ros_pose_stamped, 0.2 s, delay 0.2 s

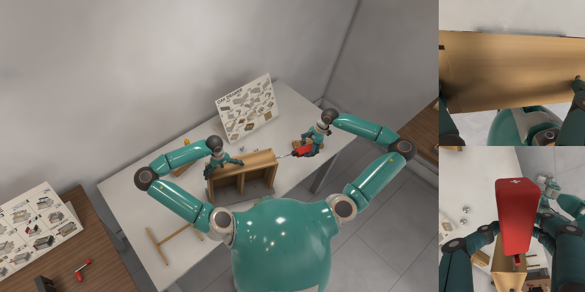R 420 -243 274, -2 24 -97, -98 -20 -3, 35, tips 0 -22 142, 12 29 147, -12 29 147. L 359 172 263, 3 -17 -98, 12 -98 18, 126, tips 0 92 134, 12 -92 135, -12 -91 135. Base. Camera -337 269 1403, 60 -7 -80, -13 -99 -2
right_pose: {position: {x: 0.4204, y: -0.2429, z: 0.2737}, orientation: {x: -0.770, y: 0.626, z: 0.085, w: 0.089}}
right_gripper: {position: 0.0346}
right_thumb: {thumb_x: 0.0000, thumb_y: -0.0222, thumb_z: 0.1424}
right_index: {index_x: 0.0115, index_y: 0.0294, index_z: 0.1474}
right_middle: {middle_x: -0.0115, middle_y: 0.0294, middle_z: 0.1473}
left_pose: {position: {x: 0.3594, y: 0.1717, z: 0.2629}, orientation: {x: 0.994, y: 0.062, z: 0.008, w: 0.088}}
left_gripper: {position: 0.1261}
left_thumb: {thumb_x: 0.0000, thumb_y: 0.0922, thumb_z: 0.1343}
left_index: {index_x: 0.0115, index_y: -0.0918, index_z: 0.1348}
left_middle: {middle_x: -0.0115, middle_y: -0.0911, middle_z: 0.1350}
base: {forward: 0.0000, left: 0.0000, turn_left: 0.000}

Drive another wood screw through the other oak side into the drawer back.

right_pose: {position: {x: 0.4184, y: -0.2315, z: 0.2752}, orientation: {x: -0.769, y: 0.626, z: 0.095, w: 0.088}}
right_gripper: {position: 0.0197}
right_thumb: {thumb_x: 0.0000, thumb_y: 0.0157, thumb_z: 0.1204}
right_index: {index_x: 0.0115, index_y: -0.0102, index_z: 0.1299}
right_middle: {middle_x: -0.0115, middle_y: -0.0104, middle_z: 0.1298}
left_pose: {position: {x: 0.3582, y: 0.1707, z: 0.2532}, orientation: {x: 0.996, y: 0.063, z: 0.001, w: 0.058}}
left_thumb: {thumb_x: 0.0000, thumb_y: 0.0790, thumb_z: 0.1425}
left_index: {index_x: 0.0115, index_y: -0.0830, index_z: 0.1401}
left_middle: {middle_x: -0.0115, middle_y: -0.0838, middle_z: 0.1396}
base: {forward: 0.0001, left: 0.0001, turn_left: 0.000}
